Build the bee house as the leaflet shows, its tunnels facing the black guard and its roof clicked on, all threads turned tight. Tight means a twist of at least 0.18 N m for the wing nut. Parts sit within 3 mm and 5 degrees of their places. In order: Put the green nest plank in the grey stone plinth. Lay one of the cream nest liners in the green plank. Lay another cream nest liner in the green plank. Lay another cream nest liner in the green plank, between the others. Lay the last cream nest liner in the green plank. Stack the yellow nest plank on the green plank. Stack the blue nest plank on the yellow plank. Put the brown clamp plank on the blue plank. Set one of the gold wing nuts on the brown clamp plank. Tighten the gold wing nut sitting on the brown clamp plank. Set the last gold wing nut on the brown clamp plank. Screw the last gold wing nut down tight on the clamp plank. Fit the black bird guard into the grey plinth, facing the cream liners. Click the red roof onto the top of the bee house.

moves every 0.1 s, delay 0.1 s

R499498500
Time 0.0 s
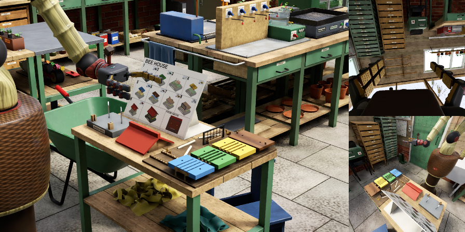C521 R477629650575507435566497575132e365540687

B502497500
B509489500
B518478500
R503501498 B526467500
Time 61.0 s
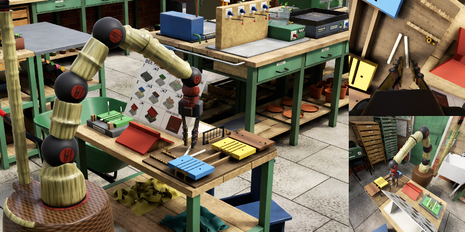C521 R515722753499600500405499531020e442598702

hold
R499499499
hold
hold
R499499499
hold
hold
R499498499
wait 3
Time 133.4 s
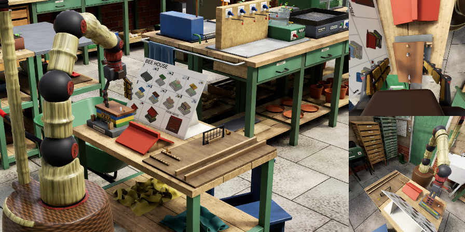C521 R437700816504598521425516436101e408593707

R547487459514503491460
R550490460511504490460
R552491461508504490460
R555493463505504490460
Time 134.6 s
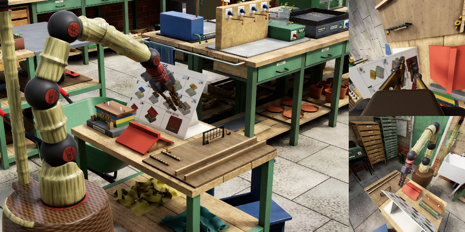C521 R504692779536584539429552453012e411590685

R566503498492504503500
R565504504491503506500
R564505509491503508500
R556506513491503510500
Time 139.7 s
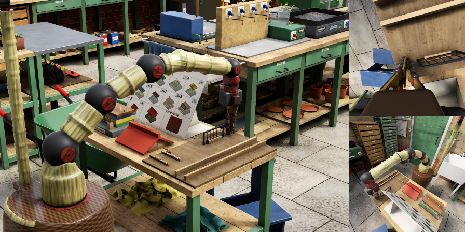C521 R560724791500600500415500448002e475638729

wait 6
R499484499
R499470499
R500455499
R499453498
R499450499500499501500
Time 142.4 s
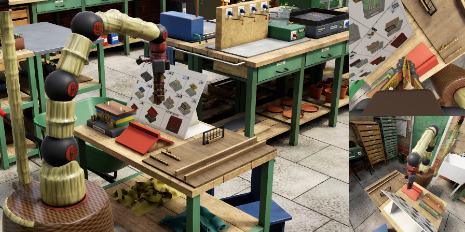C521 R480688793502600500513500401002e422594708

R439499532500471502500
R441500535500471501500
R443500539500472501500
R444501542501473501500
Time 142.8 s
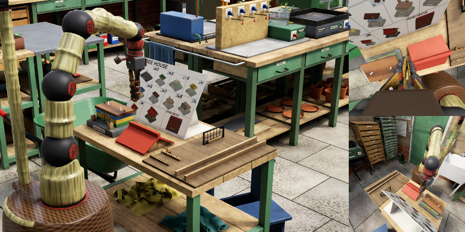C521 R455689805501600500551499414002e415594711

R447504544501474501500
R450506546501474501500
R455508547501475501500
R463511543501479501500
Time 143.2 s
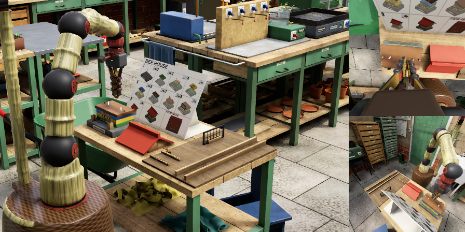C521 R433690821501600500579499439002e410597722

R476514530501484501500
R488513516501490501500
R496507505
R499501500501499500500
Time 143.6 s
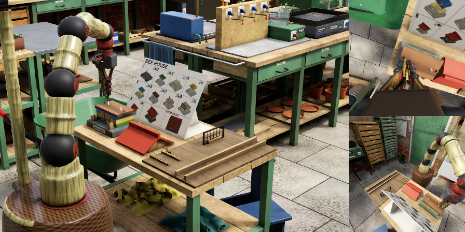C521 R422696835500600500591500459002e407603733

hold
hold
hold
hold
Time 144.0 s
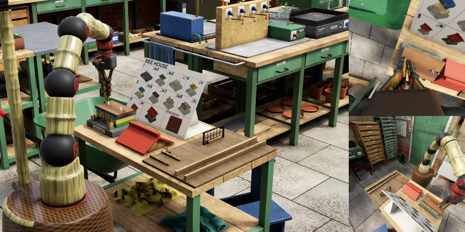C521 R422697835500600501592500460002e407603733

hold
R501498499
hold
hold
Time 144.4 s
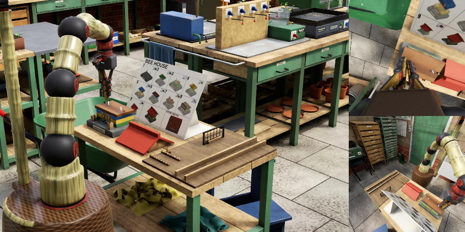C521 R422697835500600501592500460002e407603733

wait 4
R500498497
R501498495
R502499493
R503499493
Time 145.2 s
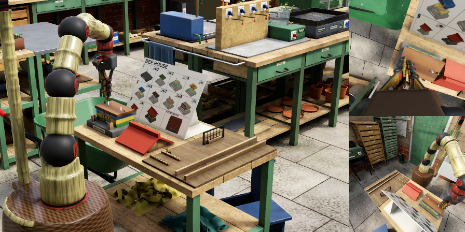C521 R422697835500600501592500460002e407603733

R503499493
R502501495
R500503497
R500504498
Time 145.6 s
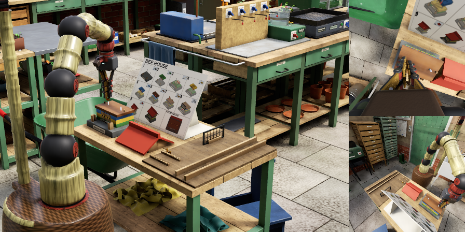C521 R423697833500600501592500460002e407602731

R500504499
R500504498
R500505498
R500504498
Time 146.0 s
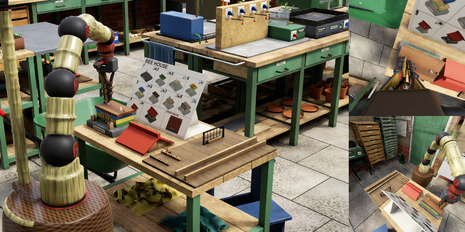C521 R423700833500600500592500460002e408603732

R500504499
hold
R499500499
R500498498
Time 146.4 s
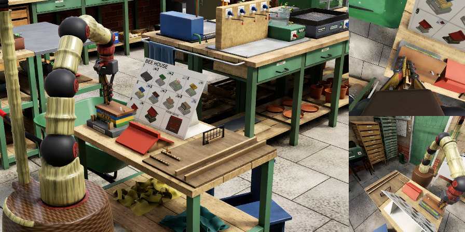C521 R423702833500600500592500460002e408603732

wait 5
R499498498500500500510
R499498498500500500507
hold
hold
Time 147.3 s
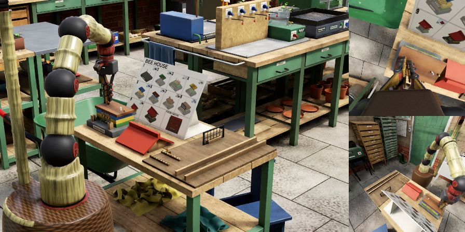C521 R423702833500600501592500460002e408603732

R500498499
hold
R500498498
R498498495
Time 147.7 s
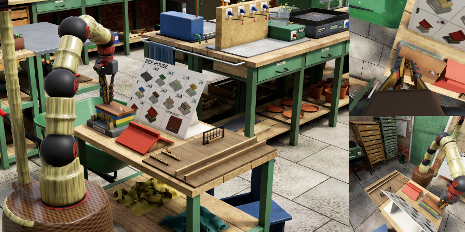C521 R423702832500600501592500460013e408603732

R498498494
R498499495
R499500498
hold
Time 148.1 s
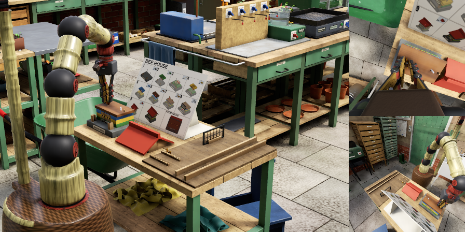C521 R423702831500600501592500460013e407603731

hold
hold
R500498498
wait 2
R500498498
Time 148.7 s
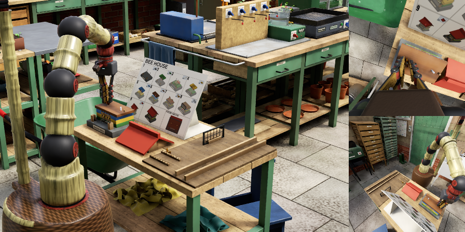C521 R423703831500600501592500460013e407603731

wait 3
R500498498500521500500
R500498498500542500500
R500498498500553500500
R500498499500554500500
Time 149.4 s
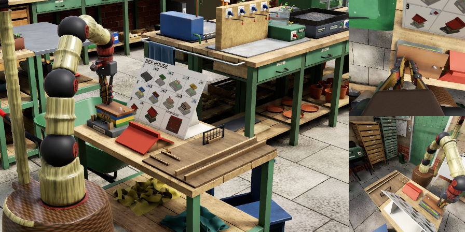C521 R423703831500600500578500437013e407603731

R500499499500554500500
R500498498500554500500
R500498498500554500500
R500498498500554500500
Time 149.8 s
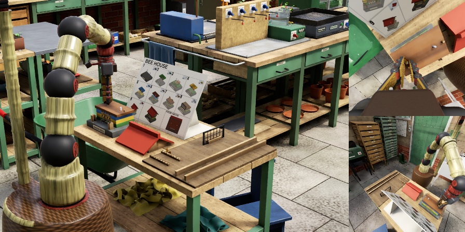C521 R423703831500600500514500401013e407603731

R500498498500554500500
R500498498500554500500
R500498498500554500500
R499498498500554500500
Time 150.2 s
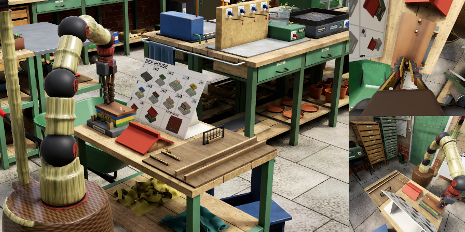C521 R423703831500600501443500418013e407603731

R499498498500554500500
R499498498500550500500
R500498498500533500500
hold
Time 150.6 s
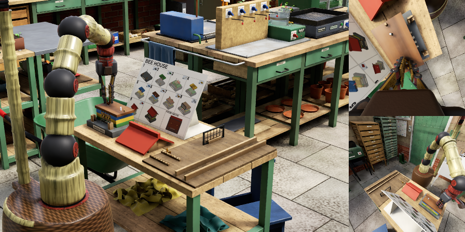C521 R423703831500600501403500477013e407603731

hold
R499498499499500500500
hold
R499498499500500500500
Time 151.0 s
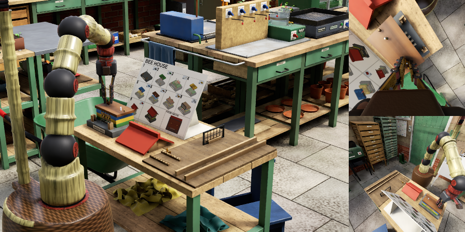C521 R423703831500600500401500489013e407603731

R499497499501500500527
R500493499
R500488499500496500500
R500489499500477500500
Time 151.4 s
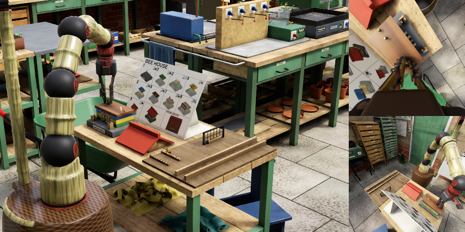C521 R423702831500600500401500489013e407603731

R500495498500456500500
R500499498500444500500
R500499498500441500500
R500498499500441500500
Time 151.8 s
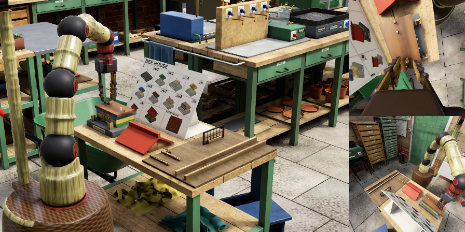C521 R423700831500600500418500443041e407602731

R500498498500441501500
R500498498500441501500
R500498498500441500500
R500498499500441500500
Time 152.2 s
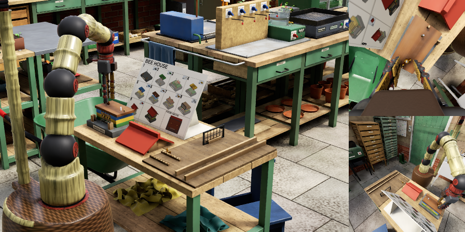C521 R423700831500600500486500401040e407602731

R499498499500441500500
R500498499500441501500
R500498499500441500500
R500498498501441500500
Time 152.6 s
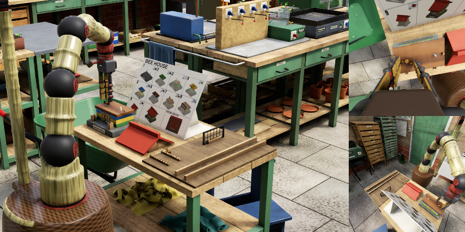C521 R422700831500600500563500422040e407602731

R500498498501441500500
R500498498500441501500
R500498499500441500500
R500499499500441500500
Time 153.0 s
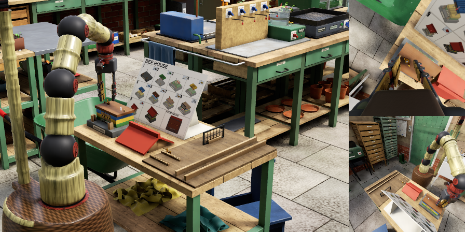C521 R423700831500600500600500493040e407602730

R500498499500441500500
R500498498500441500500
R500498499500441500500
R500498498500441500500
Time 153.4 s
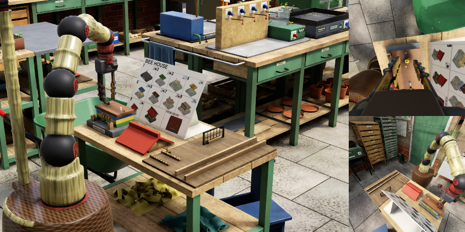C521 R423700831500600500573500568040e407602731

R499498499500441500500
R499498499501441500500
R500498499501441501500
R500498498500441501500
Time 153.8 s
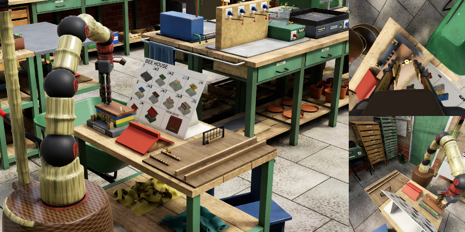C521 R423700831500600500499500600040e407602731

R500498498500441500500
R500498498500441500500
R500499498500444500472
R500503499500463500500
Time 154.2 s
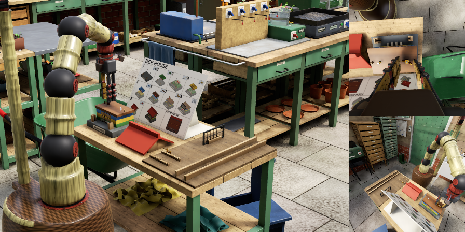C521 R423700831500600500426500568040e407602731

R500508499501489500500
R500507498500521500500
R500501498500544500500
R500498499500556500500
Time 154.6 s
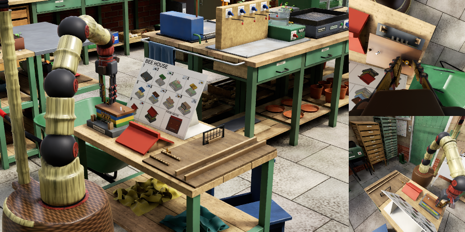C521 R423703831500600500414500551032e407603731

R499497500501559500500
R499498500501560499500
R500498500500560499500
R500498499500559500500
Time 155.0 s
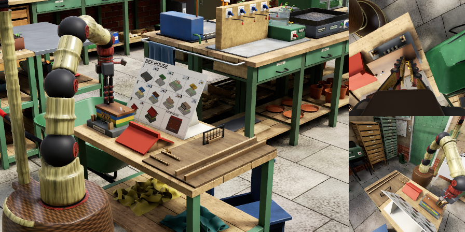C521 R423703831500600500476500597013e407603731

R500498499500559500500
R500498499500559500500
R500498499500560499500
R500498499500560499500
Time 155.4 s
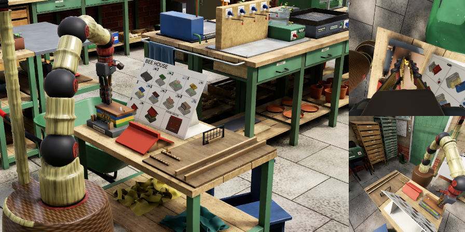C521 R423703831500600500555500584013e407603731

R500498499500559500500
R501498498501559500500
R501498498501559500500
R500498498500559499500
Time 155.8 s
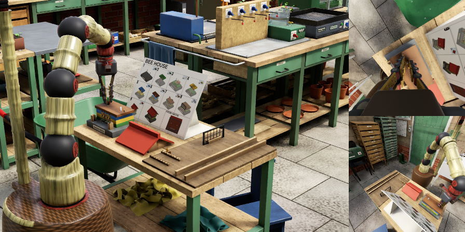C521 R423703831500600500599500517013e407603731

R500498498500559500500
R500498498500560500500
R500498498500560500500
R500498498500559500500
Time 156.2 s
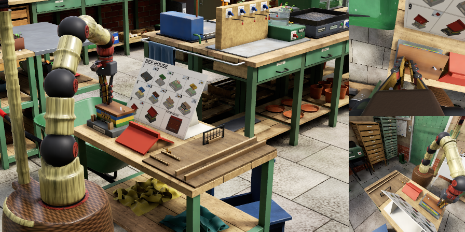C521 R423703831500600501579500439013e407603731

R500498498500559500500
R500498498500559500500
R500498498499559500500
R500498498500559500500
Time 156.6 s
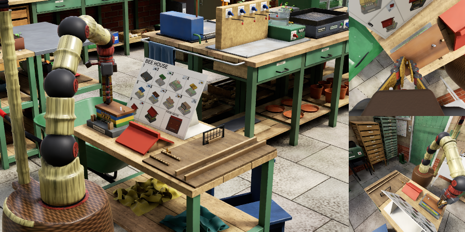C521 R423703831500600501509501400013e407603731

R500498498500560499500
R499498497500560499500
R499498498500559500500
R499498498500559500500
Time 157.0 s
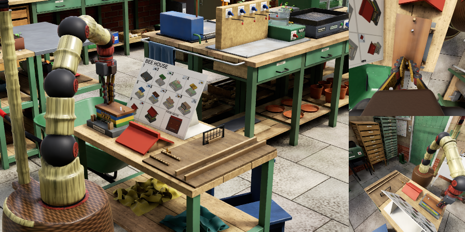C521 R423703831500600500433500426013e407603731

R499498499500556500500
R499498499500537500500
hold
hold
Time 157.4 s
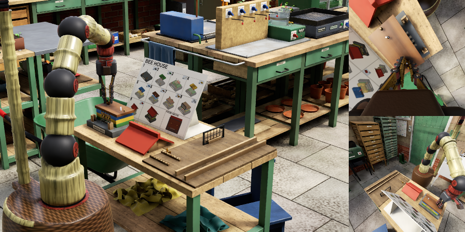C521 R423703831500600500401500488013e407603731

hold
R500493499500500500527
R500489498500496500500
R500489498500477500500
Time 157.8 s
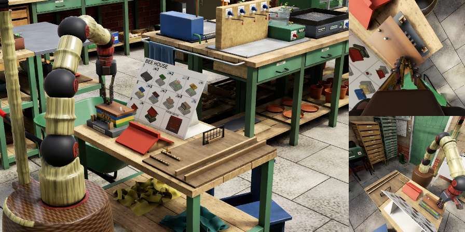C521 R423702831500600500401500490012e407603731

R500494498500456500500
R500498499500444501500
R500499499500441501500
R500498499501441501500
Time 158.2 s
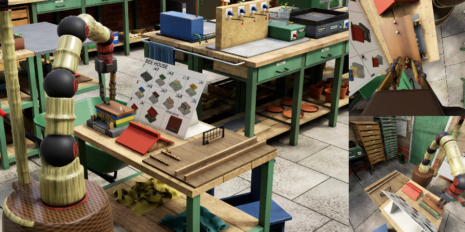C521 R423700831500600500417500444034e407602731

R500497498501441500500
R500498498500441500500
R500498498500441500500
R500499499500441500500
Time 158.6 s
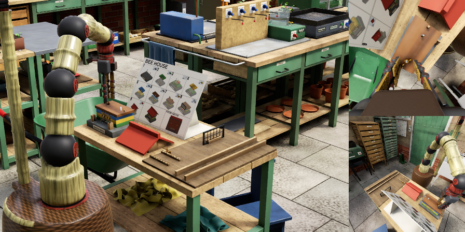C521 R423700831500600500485500401040e407602731

R500498499500441500500
R499498498500441500500
R500498499500441501500
R500498498500441501500
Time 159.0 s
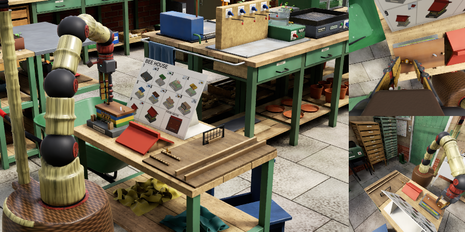C521 R423700831500600500562500422040e407602731

R500498499500441500500
R500498499501441500500
R500498499501441500500
R500498498500441500500
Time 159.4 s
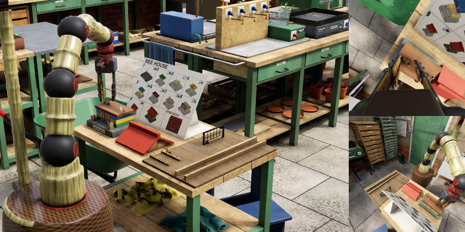C521 R423700831500600500600500493040e407602731

R500498498500441500500
R499498499500441500500
R500498499500441500500
R500498498500441500500
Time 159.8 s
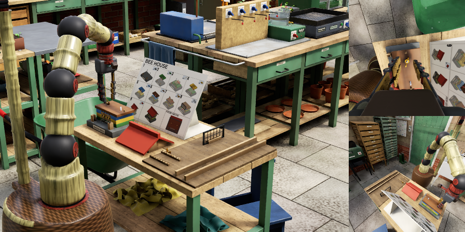C521 R423700831500600500573500568040e407602731

R500498498500441500500
R500498498500441500500
R500498499500440501500
R500499499500441501500
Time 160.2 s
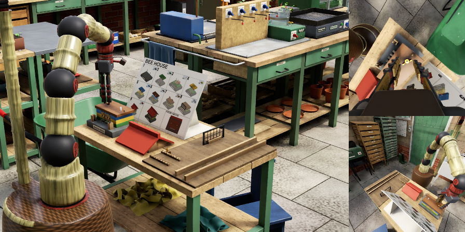C521 R423700831501600500500500600040e407602731

R500499499501441501500
R499498498501441500500
R499498498501444500473
R500503498500464500500
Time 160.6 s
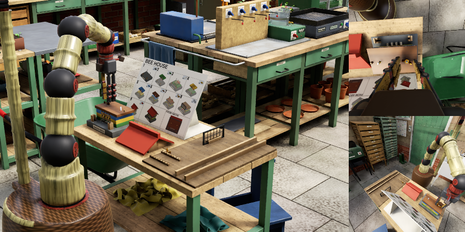C521 R423700831500600500427500568040e407602730

R500508499500489500500
R500507499500520500500
R500502498500544500500
R500498498500556500500
